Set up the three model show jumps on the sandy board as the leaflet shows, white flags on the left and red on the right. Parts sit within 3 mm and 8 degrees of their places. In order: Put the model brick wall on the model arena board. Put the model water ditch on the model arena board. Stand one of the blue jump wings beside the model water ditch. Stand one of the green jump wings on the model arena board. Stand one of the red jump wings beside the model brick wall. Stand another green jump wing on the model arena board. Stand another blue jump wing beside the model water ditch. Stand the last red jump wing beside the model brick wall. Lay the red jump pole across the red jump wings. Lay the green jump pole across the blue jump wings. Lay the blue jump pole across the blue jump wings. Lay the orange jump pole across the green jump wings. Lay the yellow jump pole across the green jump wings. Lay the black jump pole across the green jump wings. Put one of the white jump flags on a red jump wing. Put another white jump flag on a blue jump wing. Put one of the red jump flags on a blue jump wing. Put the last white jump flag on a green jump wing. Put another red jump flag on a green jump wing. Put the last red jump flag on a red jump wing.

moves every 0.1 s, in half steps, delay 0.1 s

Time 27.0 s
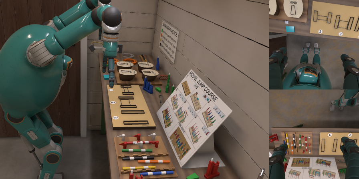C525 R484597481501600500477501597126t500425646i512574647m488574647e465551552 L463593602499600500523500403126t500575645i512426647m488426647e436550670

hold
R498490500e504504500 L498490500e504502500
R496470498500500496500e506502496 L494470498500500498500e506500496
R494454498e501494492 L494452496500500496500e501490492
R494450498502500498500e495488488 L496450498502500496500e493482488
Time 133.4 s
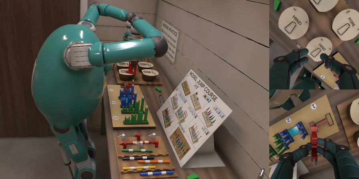C525 R508619588500600499520501598005t500489645i512513646m488510647e531572518 L500625654500600500581500441028t500523645i512478646m488478647e438564696

R480560590502464500500
R483586569502468500500
R492596542502474500500
R497590519502480500500e496546515
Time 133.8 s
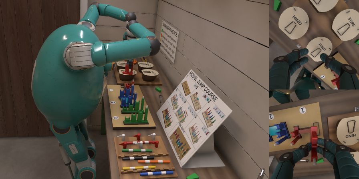C525 R503631608500600499493501600005t500489645i512513646m488510647e526579538 L500625654500600500581500441028t500523645i512478646m488478647e438564696

R499570504502488500500e500534502
R500548500e500524498
R500524500
R500508500
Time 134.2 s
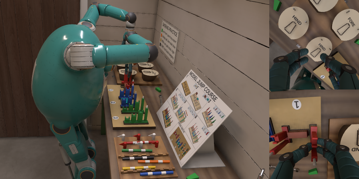C525 R503647611500600499483501599005t500489645i512513646m488510647e525587540 L500625654500600500581500441028t500523645i512478646m488478647e438564696

hold
hold
R500500498500498500500
R495500497505490493500
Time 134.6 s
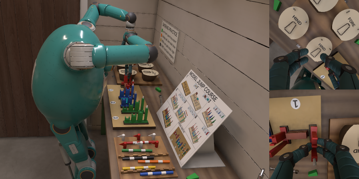C525 R503648611500600499483501599005t500489645i512513646m488510647e525588539 L500625654500600500581500441028t500523645i512478646m488478647e438563696

R491502493511484488500
R493506493511486488500
R497508496505492495500
R496508499
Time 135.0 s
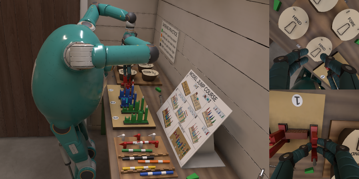C525 R502649610507600506474496596005t500489645i512513646m488510647e526587537 L500625654500600500581500441028t500523645i512478646m488478647e438563696

R494506499500500500500
R496506501498500502500
R502506500497500508500
R506510501498500514500
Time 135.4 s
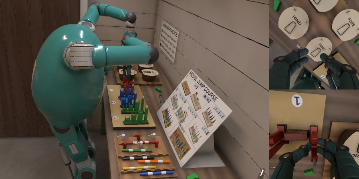C525 R501650610505600506473496596005t500490645i512513646m488510647e526588537 L500625654500600500581500441028t500523645i512478646m488478647e438563696

R506512501498500512500
R502512500
R498510500499500504500
R496508499500500502500
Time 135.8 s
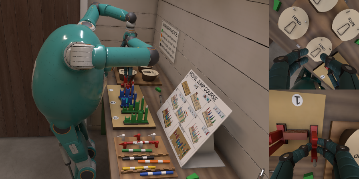C525 R503651610499600505474495596005t500490645i512512646m488510647e527591536 L500625654500600500581500441028t500523645i512478646m488478647e438563696

hold
Rt500513494i500488495
R494504499
R496500499
R498496498
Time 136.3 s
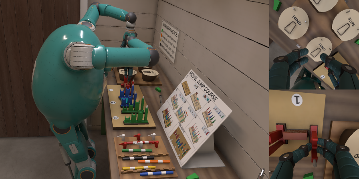C525 R503651610498600505474495596005t500490645i512512646m488510647e527591536 L500625654500600500581500441028t500523645i512478646m488478647e438564696

R500496500
R502498500
R500502500501500496500
R496504499503500490500
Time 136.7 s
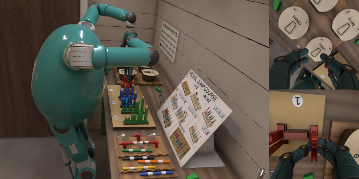C525 R503651610498600505474495596005t500490645i512512646m488510647e527591536 L500625654500600500581500441028t500523645i512478646m488478647e438564696

R494506499503500490500
R496508501
hold
R496508499
